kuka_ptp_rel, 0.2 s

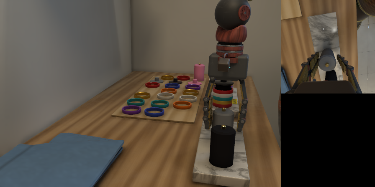R joints -36 16 40 100 1 23 137, 420 286 88, 1 1 -100, -98 19 0, 66. Torso joints 314. Base. Camera 506 1030 372, 17 -95 -27, -98 -18 -1

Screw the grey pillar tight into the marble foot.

PTP_REL {A1 0.15, A2 -0.03, A3 0.07, A4 -0.14, A5 0.32, A6 0.25, A7 -21.57}
